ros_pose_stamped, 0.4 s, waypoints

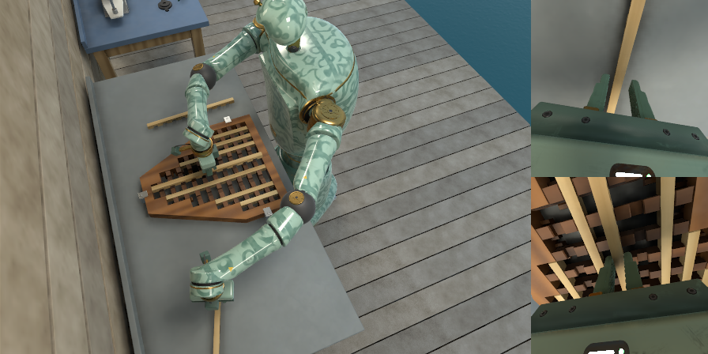R 464 146 58, -1 0 -100, 0 -100 0, 15. L 568 568 49, 0 -1 -100, -94 34 0, 32. Base. Camera 526 813 1080, -20 -48 -86, -93 37 1
right_pose: {position: {x: 0.4642, y: 0.1455, z: 0.0578}, orientation: {x: -1.000, y: 0.002, z: 0.005, w: 0.001}}
right_gripper: {position: 0.0153}
left_pose: {position: {x: 0.5676, y: 0.5682, z: 0.0485}, orientation: {x: 0.574, y: -0.819, z: 0.001, w: 0.003}}
left_gripper: {position: 0.0319}
base: {forward: 0.0000, left: 0.0000, turn_left: 0.000}

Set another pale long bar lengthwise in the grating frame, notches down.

right_pose: {position: {x: 0.4682, y: 0.1462, z: 0.0525}, orientation: {x: -1.000, y: 0.002, z: 0.009, w: 0.002}}
right_gripper: {position: 0.0002}
left_pose: {position: {x: 0.5673, y: 0.5682, z: 0.0281}, orientation: {x: 0.578, y: -0.816, z: -0.001, w: 0.000}}
base: {forward: 0.0001, left: 0.0001, turn_left: 0.000}
